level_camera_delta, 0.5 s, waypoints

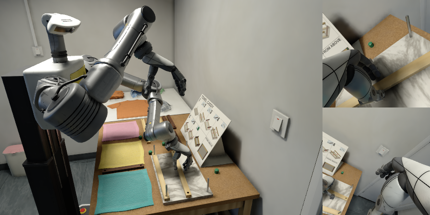R 3 256 751, 0 100 0, 100 0 4, 104, tips 9 -10 133, 25 112 135, 7 113 135, -11 113 131. L 83 726 924, -13 99 -3, -97 -13 -19, 33, tips 14 -26 134, 25 -75 135, 7 -76 136, -11 -75 132. Base. Camera 771, -1 39 92, 100 2 0

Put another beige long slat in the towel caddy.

R500500500 L496501497503507486499t500500500i500500501m500500500r500500500
